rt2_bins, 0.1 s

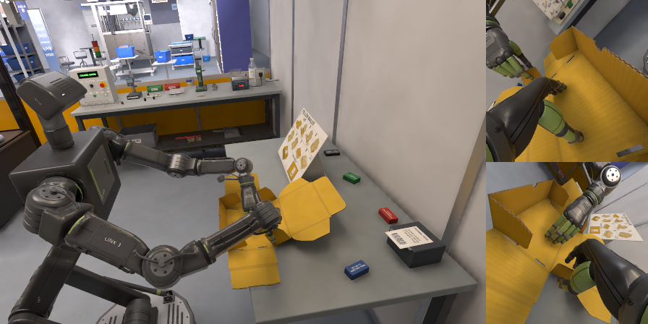R 618 -139 852, 26 6 -96, 6 100 8, 21, tips 15 21 124, 15 72 125, 6 44 74, -10 40 66, -21 39 59. L 575 18 795, 11 -3 -99, 11 99 -2, 96, tips 15 11 122, 21 -106 124, 4 -107 125, -13 -107 122, -28 -105 102. Base. Camera 440 -845 1530, 12 87 -47, 98 -18 -8

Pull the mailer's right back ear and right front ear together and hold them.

0 128 128 127 128 128 128 198 128 128 128 128 128 128 128 128 128 128 128 128 128 128 128 128 128 128 128 128 128 24 128 128 128 128 128 128 128 128 128 128 128 128 128 128 128 128 128 128
